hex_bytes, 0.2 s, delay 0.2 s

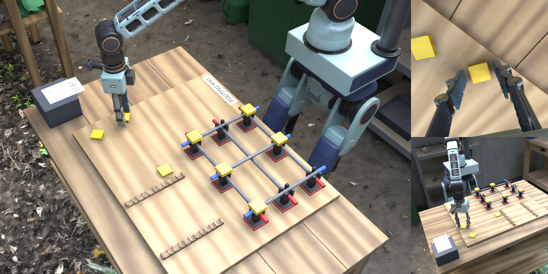R -247 1000 1020, 1 100 1, 6 -1 100, 52. Base. Camera 1893, 0 73 68, 100 0 0

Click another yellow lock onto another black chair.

800800800800800800E98800800800
